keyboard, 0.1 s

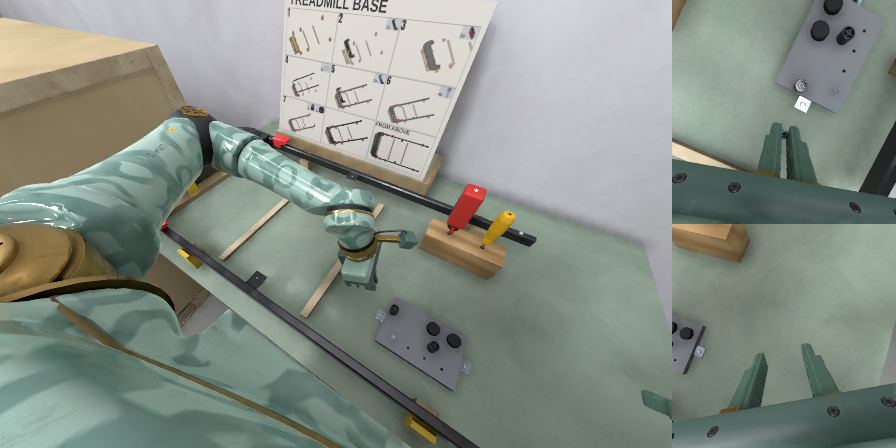R 472 399 9, 2 87 50, 100 -1 -3, 40. L 78 459 218, 28 96 -10, -32 0 -95, 8. Base. Head 32 50. Camera 552, 0 77 64, 100 0 0

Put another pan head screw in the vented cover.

L> a15 f1 w16 q3 x8
